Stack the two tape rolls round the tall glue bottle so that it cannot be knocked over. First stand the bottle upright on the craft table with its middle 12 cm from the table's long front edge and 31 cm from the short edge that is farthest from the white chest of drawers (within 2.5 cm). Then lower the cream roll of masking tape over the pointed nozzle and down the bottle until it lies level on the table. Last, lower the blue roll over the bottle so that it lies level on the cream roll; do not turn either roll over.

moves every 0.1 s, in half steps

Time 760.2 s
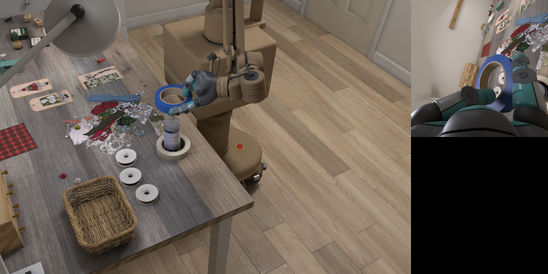C543 R490679492404521520520598496084t500517594i561535624m439535623e535599555

hold
hold
hold
R499522502
R501546502
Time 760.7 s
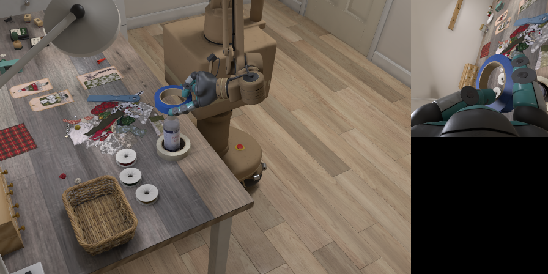C543 R490681493404521520520598496084t500517594i561535624m439535623e535600553

R502566501
R502576501
R499582502
R499582502
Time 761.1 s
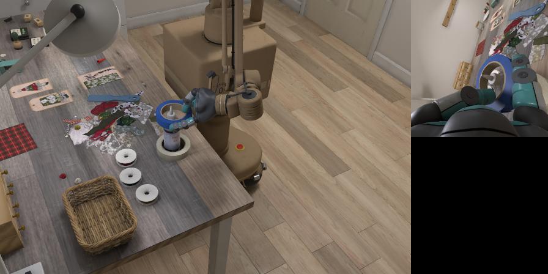C543 R490696493404520520520598496084t500517594i561535624m439535623e536611545

R500582500
R500578500
R500568500
R499558502
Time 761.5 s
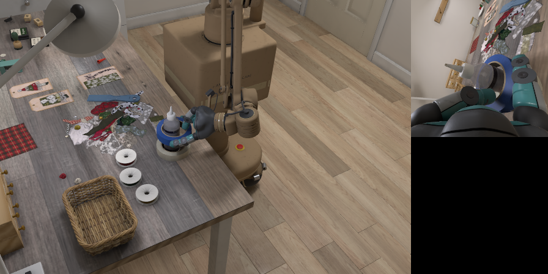C543 R490713493404520520520598496084t500517594i561535624m439535623e537624538

R500544500
R500532500
R500522500
R500518500
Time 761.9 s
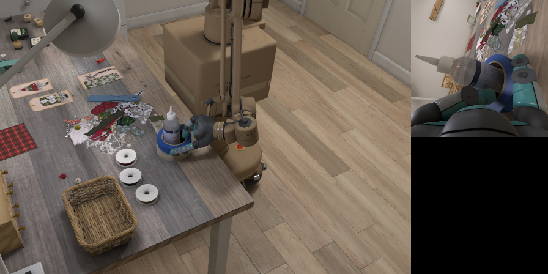C543 R490721493404520520520598496084t500517594i561535624m439535623e537631535

hold
hold
R499500502
hold
Ri499500501m503498502
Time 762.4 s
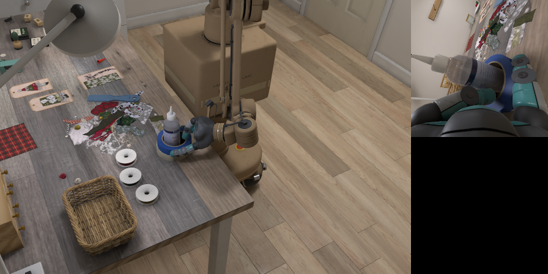C543 R490722493404521520520598495084t500517594i561535624m439535623e537632535

R500500500i506503498m499501501
Ri507504497m498501500
Ri507504496m495503498
Ri507504496m492504496
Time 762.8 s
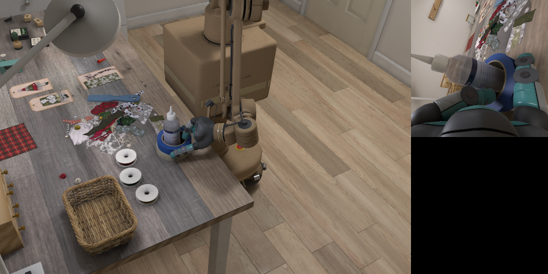C543 R490722493404521520520598496092t500517594i567539621m436537623e537632535

Ri503502498m489506494
Rm495503497
Rm499501499
hold
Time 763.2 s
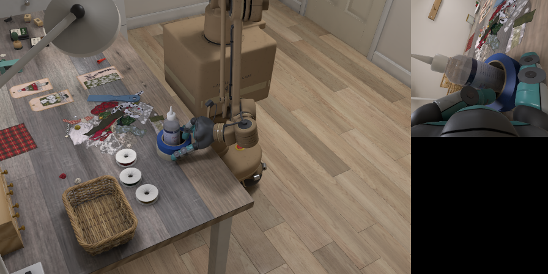C543 R490722493404521520520598496098t500517594i570540619m430540620e537632535

hold
R513492497
R526482495
R541470493500496500500
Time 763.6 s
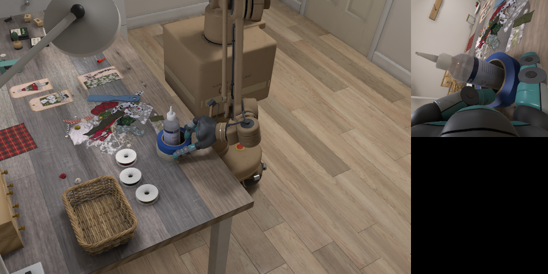C543 R493720492404521520520598496096t500517594i570540619m433539621e538631535

R550460491500492500500
R557454489500488500500
R557452489500486500500
R548456491500488500500
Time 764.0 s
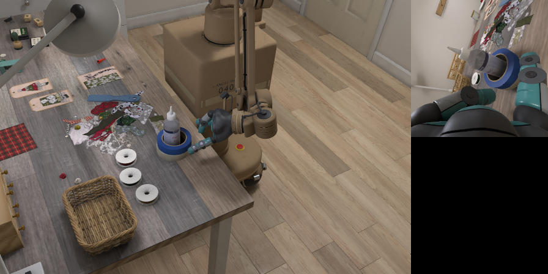C543 R504711490403521513521598497096t500517594i570540619m433539621e545623540

R541464493500490500500
R531472492499492502500
R522480496499494502500
R513490497
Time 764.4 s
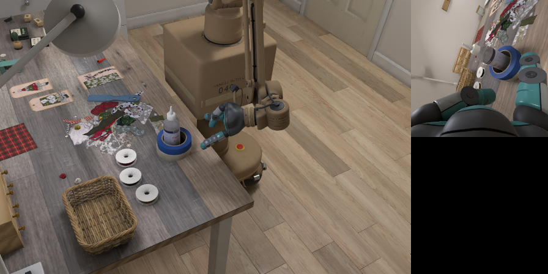C543 R512705488402521507520598498096t500517594i570540619m433539621e549618543

R506494500500498500500
hold
hold
hold
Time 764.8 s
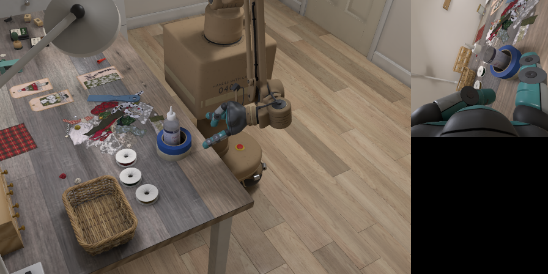C543 R512705488402521506520598499096t500517594i570540619m433539621e549617544

hold
hold
hold
hold
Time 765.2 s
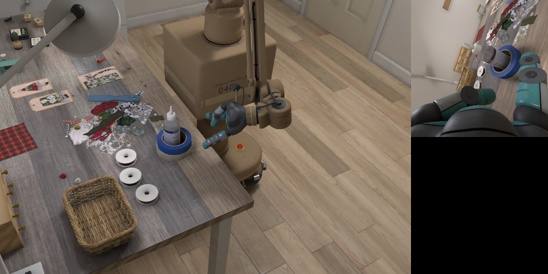C543 R512705488402520506520598499096t500517594i570540619m432539621e549617544

hold
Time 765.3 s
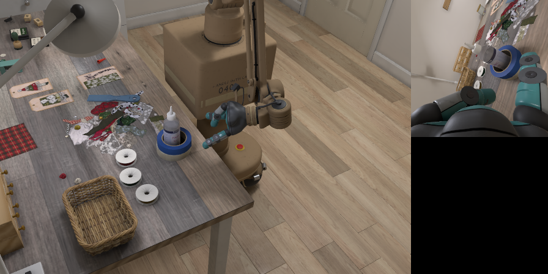C543 R512705488402520506520598499097t500517594i570540619m432539621e549617544

hold
hold
hold
hold
hold
hold
hold
hold
hold
hold
hold
hold
hold
hold
Rm499501499
hold
hold
Rm497502498
hold
hold
Rm497502498
hold
hold
hold
hold
hold
hold
hold
hold
hold
hold
hold
hold
hold
hold
hold
hold
hold
hold
hold
hold
hold
hold
Rm498501499
hold
Rm499501499
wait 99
done
